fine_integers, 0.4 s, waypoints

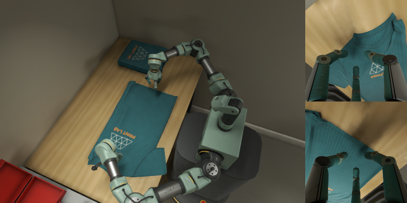R 506 -286 113, 4 0 -100, -100 1 -4, 48, tips 0 -32 147, 27 16 146, -28 16 147. L 518 314 113, 4 0 -100, 100 -1 4, 48, tips 0 32 147, 28 -16 146, -28 -16 146. Base. Camera 156 553 1297, 22 -50 -84, -93 -37 -3
50619,-28604,11263,-21888,22158,-370,4798,0,-3204,14692,2744,1604,14648,-2775,1623,14665,51845,31414,11314,22150,21937,476,4812,0,3181,14689,2765,-1611,14633,-2800,-1622,14639,0,0,0

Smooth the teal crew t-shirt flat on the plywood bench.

41715,-28136,7941,-22060,22356,100,4772,0,-3187,14689,2750,1601,14639,-2750,1597,14656,43224,32268,7963,22318,22134,55,4802,0,3218,14684,2760,-1598,14639,-2775,-1597,14630,19,3,0
